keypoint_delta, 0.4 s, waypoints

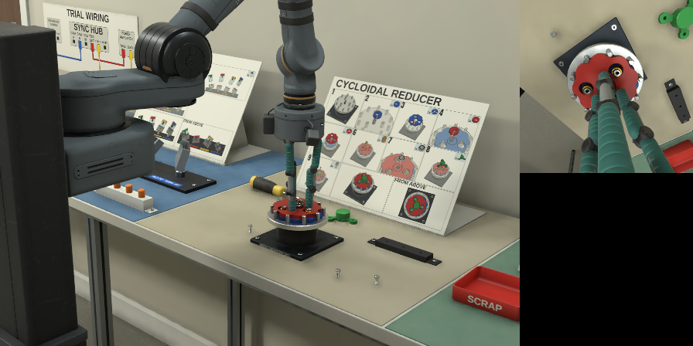R 82 563 1492, 1 100 0, 54 -1 84, 29. Base. Camera 655, 0 32 95, 100 -1 0

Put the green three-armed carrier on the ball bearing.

R516481518491499486510499515
